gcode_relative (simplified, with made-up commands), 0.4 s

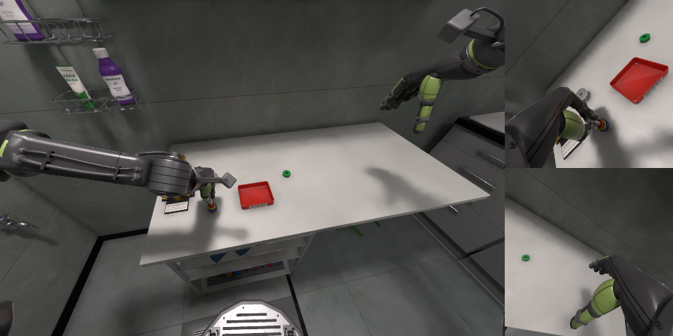R 474 -365 306, 0 0 -100, 100 0 0, 96, tips 15 -12 123, 21 106 124, 4 106 125, -13 107 122, -28 104 102. L 419 122 77, 0 1 -100, -100 6 0, 2, tips 14 -34 125, 23 -49 125, 6 -53 125, -10 -43 56, -22 -41 51. Camera 104 -3 494, 72 -1 -69, -2 -100 0

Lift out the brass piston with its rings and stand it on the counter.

T2 G91 G1 X2.6 Y6.2 Z13.4 A0.1 B0.0 C-0.4 S58.4
T2 M100 (thumb) 1.0 26.6 0.3
T2 M100 (index) 0.1 -35.1 -1.2
T2 M100 (middle) 0.0 -28.6 0.1
T2 M100 (ring) 0.2 1.6 5.7
T2 M100 (little) -0.8 1.4 4.7
